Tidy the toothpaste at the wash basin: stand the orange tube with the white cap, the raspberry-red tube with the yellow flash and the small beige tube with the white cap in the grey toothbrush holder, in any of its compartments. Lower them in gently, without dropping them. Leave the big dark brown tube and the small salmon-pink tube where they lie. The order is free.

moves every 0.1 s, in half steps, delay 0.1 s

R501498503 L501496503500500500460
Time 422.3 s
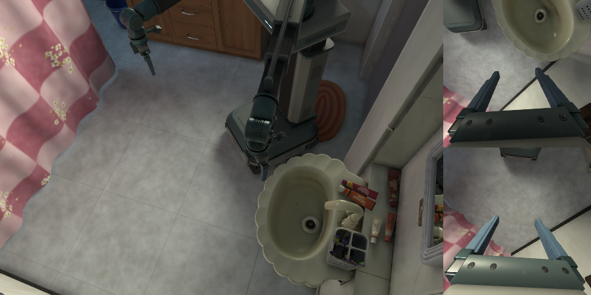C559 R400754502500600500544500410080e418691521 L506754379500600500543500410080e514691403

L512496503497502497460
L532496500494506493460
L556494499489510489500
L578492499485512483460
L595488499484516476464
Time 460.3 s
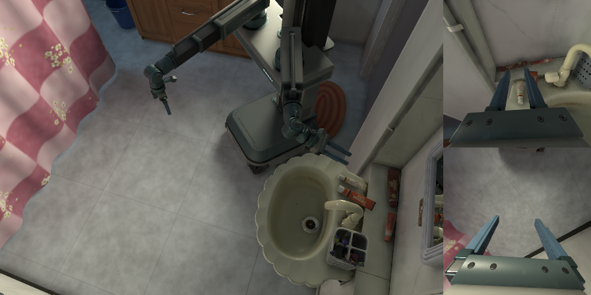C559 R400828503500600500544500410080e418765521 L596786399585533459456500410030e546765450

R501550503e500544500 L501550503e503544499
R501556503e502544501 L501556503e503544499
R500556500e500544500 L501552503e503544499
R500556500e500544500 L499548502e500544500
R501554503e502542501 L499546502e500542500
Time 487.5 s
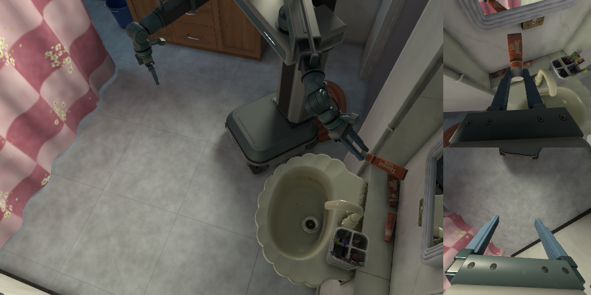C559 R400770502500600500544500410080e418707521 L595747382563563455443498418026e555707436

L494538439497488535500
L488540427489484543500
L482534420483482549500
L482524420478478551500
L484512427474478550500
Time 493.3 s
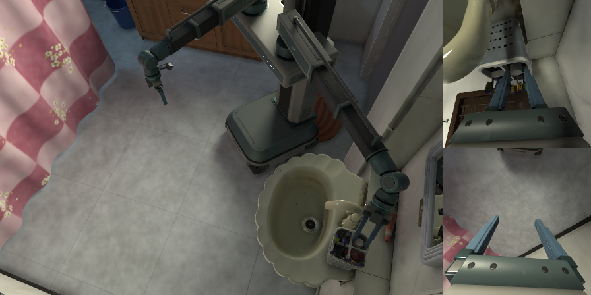C559 R400806502500600500544500410080e418743521 L591790321467575443586499449030e605743381

R499496502 L501494503
R499486502e500488500 L501484503e501488498
R501470503e500472500 L501468503e501472498
R501454503e502460501 L499452504e502460501
R501444503e500456500 L499442504e503456503
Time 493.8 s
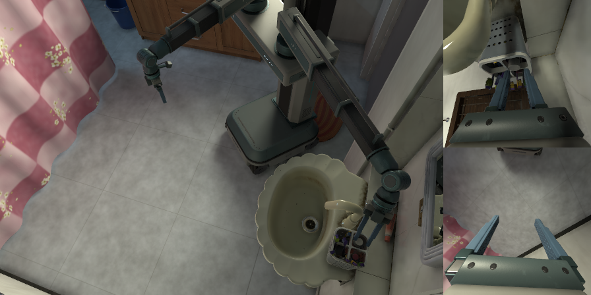C559 R400802502500600500544500410080e418740521 L591786321467575443586499449030e605740381

R501440503e500456500 L501440503e503456503
R501440503e500456500 L502442501e504456501
R499442502e500456500 L499446502e503456499
R499448502e500456500 L499452502e500456496
R499462502e500464500 L499466502e498464493
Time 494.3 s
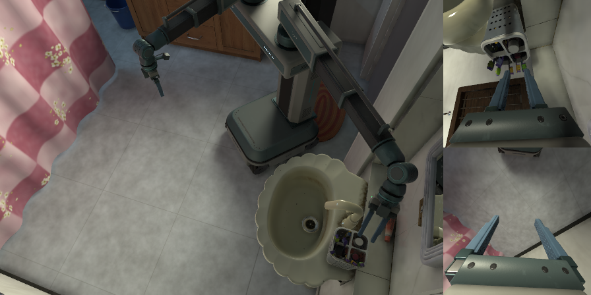C559 R400789502500600500544500410080e418727521 L591773321467574442586499449030e605727382

R501482503 L501482503e500484496
R501496503
L501498503
hold
hold
L500492511498498499540
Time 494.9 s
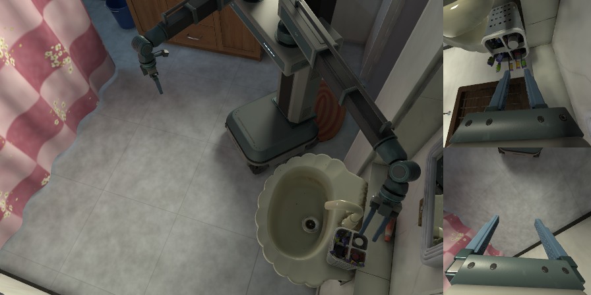C559 R400786502500600500544500410080e418723521 L591770321467575443586499449030e605723381

L499488519494496498540
L500482528489494496540
L501480535487492495540
L502478539485490494540
L502476539484490496533
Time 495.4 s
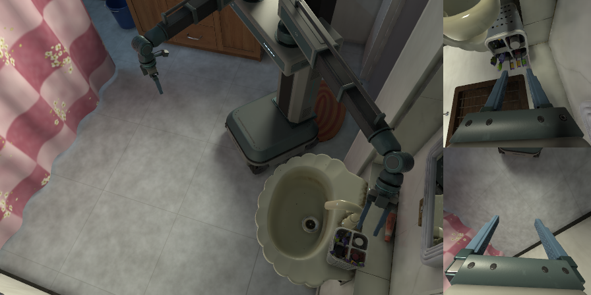C559 R400786502500600500544500410080e418723521 L591768326471572436588493453047e602723390

L500480532488492497500
L502484522493494497500
L500490511496496499500
hold
hold
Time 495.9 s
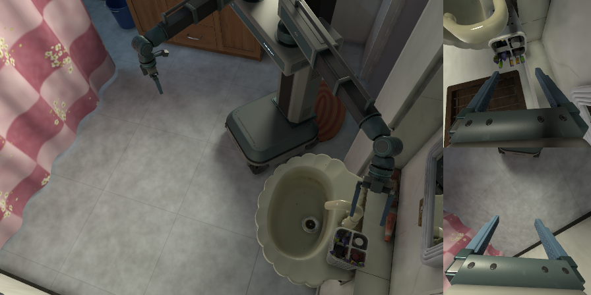C559 R400786502500600500544500410080e418723521 L591765333478566428591487460080e598723402

hold
hold
hold
hold
hold
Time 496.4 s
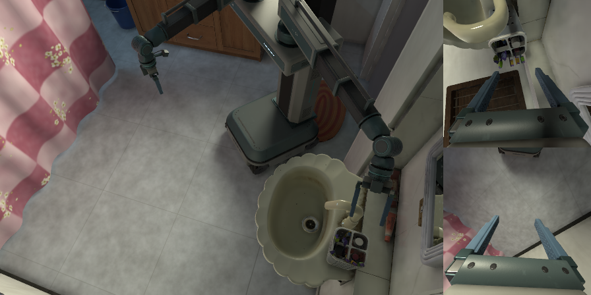C559 R400786502500600500544500410080e418723521 L591765333478566428591487460080e598723402

hold
hold
hold
hold
hold
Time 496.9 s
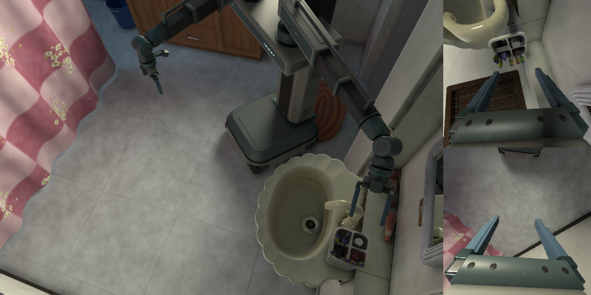C559 R400786502500600500544500410080e418723521 L591765333478566428591487460080e598723402

done
